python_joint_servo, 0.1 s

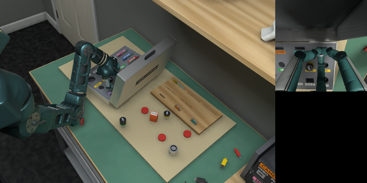R joints -37 35 108 -42 -109 -157, 492 192 949, 8 -16 -98, -96 26 -12, 2, tips 0 -8 152, 6 4 152, -11 7 153. Torso joints 604. Base. Camera 92 -593 1900, 38 55 -75, 83 -55 1
arm.servo_j([-0.645, 0.614, 1.888, -0.738, -1.905, -2.739])
arm.gripper.move(0.002)
arm.move_thumb(0.000, -0.008, 0.152)
arm.move_index(0.006, 0.004, 0.152)
arm.move_middle(-0.011, 0.007, 0.153)
torso.move(0.604)
base.move(0.000, 0.000, 0.000)

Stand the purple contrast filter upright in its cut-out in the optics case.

arm.servo_j([-0.649, 0.599, 1.899, -0.739, -1.891, -2.732])
arm.gripper.move(0.000)
arm.move_thumb(0.000, 0.000, 0.148)
arm.move_index(-0.004, -0.003, 0.146)
arm.move_middle(0.002, 0.000, 0.146)
